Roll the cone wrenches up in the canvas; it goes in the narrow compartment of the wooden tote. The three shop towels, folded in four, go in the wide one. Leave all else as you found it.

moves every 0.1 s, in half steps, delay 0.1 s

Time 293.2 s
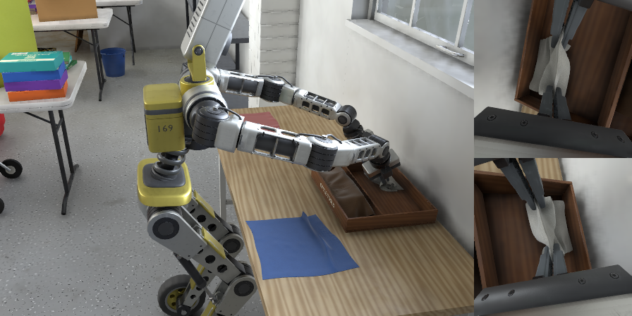C527 R627707602534583545588456515004e555644533 L621707623546587483412544485005e532646664

hold
hold
R494500500 L494500500499500503500
R489502497501500502500 L487502498
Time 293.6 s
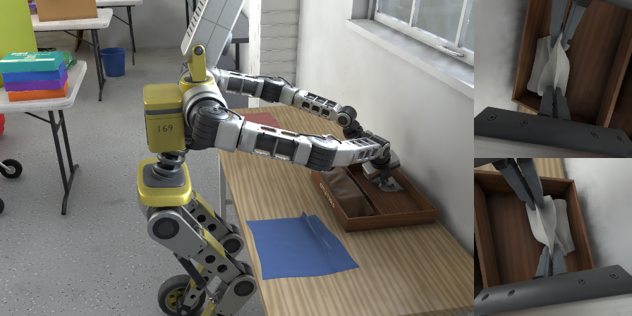C527 R627707603533583545589456515004e555644532 L621707623546587483411544485005e532646665

R486502496 L483502499501500502500
R486502496499500504500 L483502499501500502500
R484502496 L485500498499500503500
R485502498 L484502496499500503500
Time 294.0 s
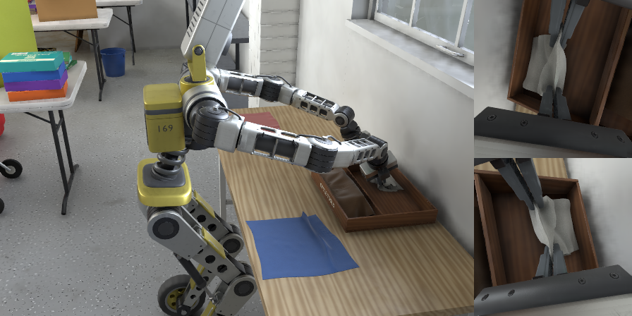C527 R624707602532584545589458515004e555644530 L617707623545588483411543485005e531646668

R487502498499500503500 L484502496499500504500
R487500498 L485502498
R491500499501500502500 L491500499
hold
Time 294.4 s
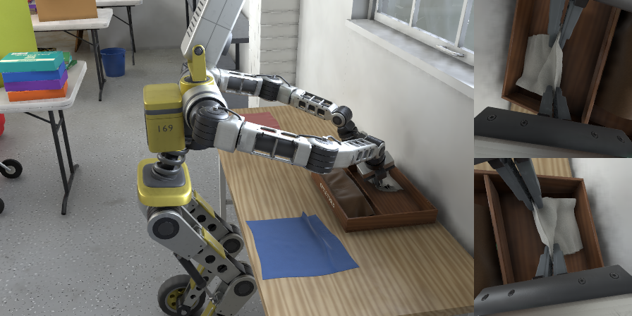C527 R621708601531584544590459515004e555643528 L614707622543589482410541485005e530646670

hold
R500500500500500500510 L500500500500500500504
R500500500500500500505
L500500500500500500507
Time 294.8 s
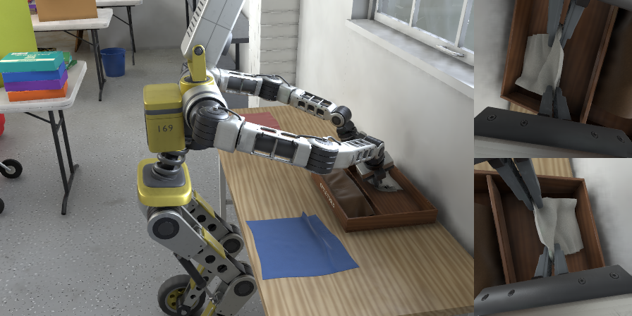C527 R621708601531584545590459515014e555643528 L614707622543589482410541485008e530646670

R500500500500500500504
R498500501500500500511 L500500500500500500507
hold
hold
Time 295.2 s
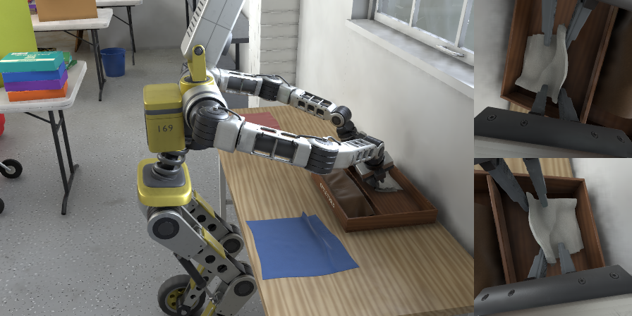C527 R621708602531584545590459515022e555643527 L614707622543589482410541485022e530646670

R496496499e500488494 L496498499
R489494497 L491494499
R484492496 L489492499
R484490496500500500503 L489492497500500500503
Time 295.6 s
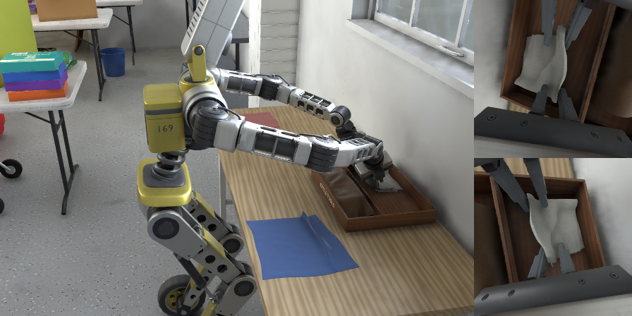C527 R620707601531584545590459515022e555641525 L613707622543589482410541485022e530645671

R485490498 L489490497
R484488496 L489488499
R486484496499500503500 L489486499501500502500
R487480498 L489482499e499484511
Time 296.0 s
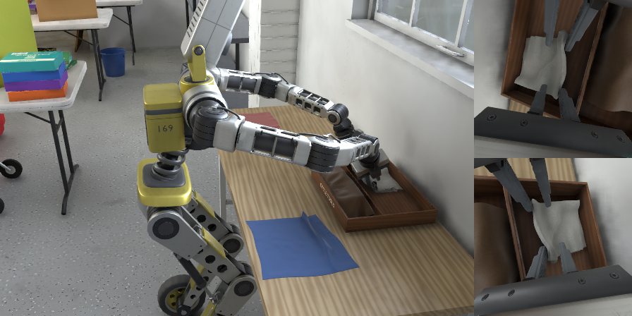C527 R616705600531584545590459515025e555639522 L610704622543589483410541485025e530644674

R489476497501500504500 L489476499499500503500e501480510
R486474496 L490472501499500504500
R486468496499500504500 L490470501499500504500
R486466494497500505503 L489466499499500504503
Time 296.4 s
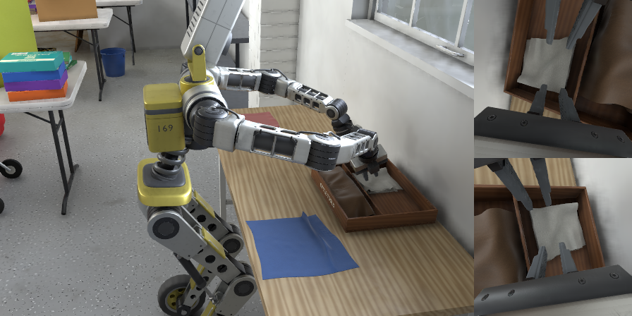C527 R613699600529585545591461515025e554636519 L608699622541590482409538485025e529640676

R485460492498500507500 L486462502498500507500
R482456489499500509500 L482454503499500509500
R481450485499500511500 L480450504499500509500
R479446486499500511500 L480446504499500511500
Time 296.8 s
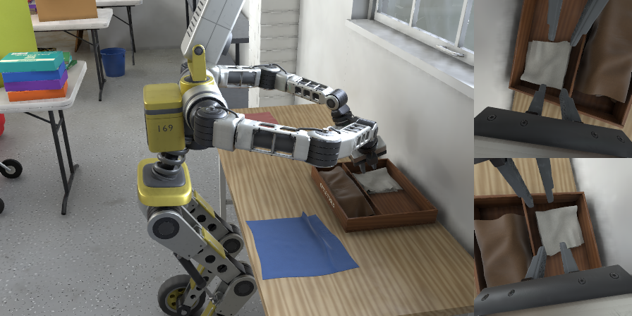C527 R610690598524587543593466515028e554631516 L605690622536591481407534484028e529636678

R479444486497500511500 L481444506497500511500
R479448486497500511503 L481448506497500511503
R487468491 L487468504
R495490497
